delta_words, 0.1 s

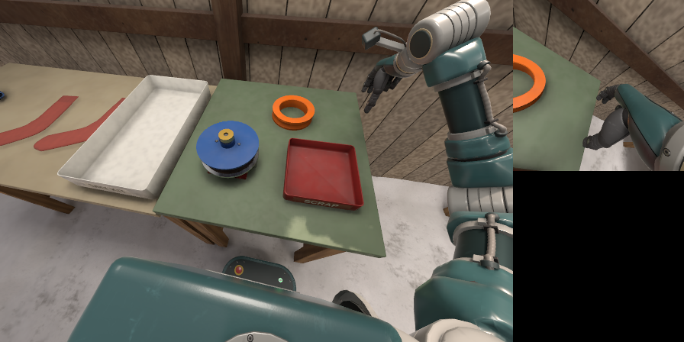R 328 319 448, -1 100 0, 32 0 95, 82, tips 15 -1 125, 24 95 126, 6 96 125, -10 40 66, -22 39 60. Base. Camera 1289, 0 85 52, 100 0 0

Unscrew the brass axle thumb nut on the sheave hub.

R left 57 up 5 near 18 cw 11 close 6t500502500i500499500m500499500r501500500l501500500 B500500500
